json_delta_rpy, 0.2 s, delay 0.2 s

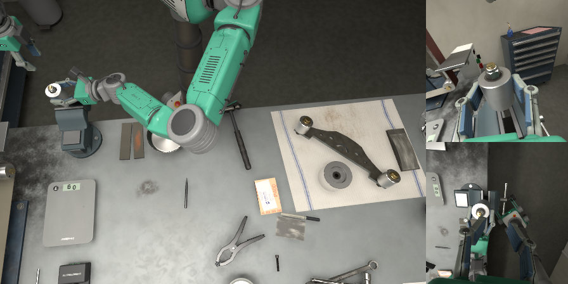R 525 -62 331, 0 -1 -100, -75 -66 1, 40. L 542 -18 214, 68 -71 -19, -72 -69 1, 50. Base. Camera 500 662 1010, -24 -24 -94, -72 70 0

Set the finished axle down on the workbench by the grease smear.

{"right": {"position": {"x": -6.1, "y": -14.0, "z": 6.3}}, "left": {"position": {"x": 0.1, "y": -0.3, "z": 0.0}, "grip": 0.35}}
